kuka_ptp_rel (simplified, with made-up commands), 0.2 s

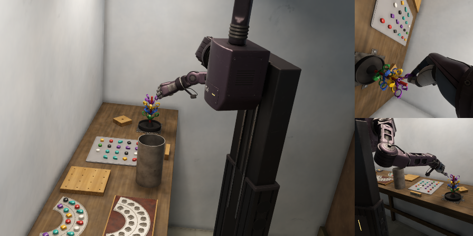R joints -65 16 54 120 68 -24 -84, 141 -516 1044, 24 -74 -63, 93 36 -7, 0, tips 12 33 105, 14 42 105, 5 37 58, -8 35 51, -18 34 46. Torso joints 860. Base. Camera 683 1199 1740, -32 -86 -41, -95 31 10

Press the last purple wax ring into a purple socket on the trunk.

PTP_REL {A1 1.62, A2 -0.35, A3 0.17, A4 -1.17, A5 0.55, A6 -0.89, A7 -1.85}
